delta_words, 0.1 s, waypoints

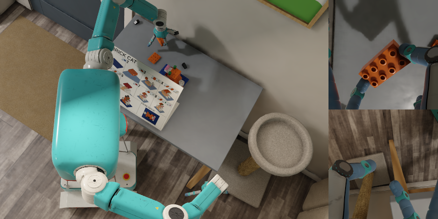R 385 1645 272, 0 100 -1, -8 1 100, 29, tips 0 -21 123, 96 0 109, 0 21 123, -96 0 108. L 173 1672 1142, 14 99 7, 47 0 -88, 57, tips 0 35 122, 83 0 118, 0 -36 122, -84 0 118. Base. Camera 1732, 10 92 39, 99 -11 0

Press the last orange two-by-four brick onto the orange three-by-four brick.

R near 1 tipaway 0 open 1t500500500m500501500r500500500 L right 7 up 13 near 24 cw 7 close 14t500471486i496500502m500542479r498500498 B500500500
